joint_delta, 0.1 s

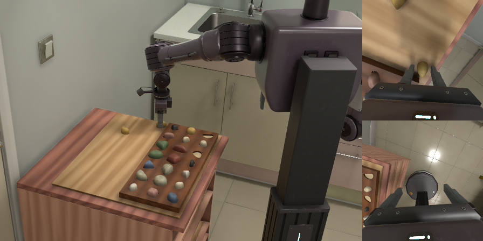R joints -1 1 -31 115 0 -114 31, 373 -44 983, 0 0 -100, 0 -100 0, 110. L joints 53 47 -75 55 -64 -12 -2, 506 404 831, 0 0 -100, 100 -6 0, 43. Torso joints 867. Base. Camera -1308 551 1915, 85 -11 -51, -10 -99 5

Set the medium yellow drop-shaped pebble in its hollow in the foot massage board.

L500498499496501501498481 B500500500
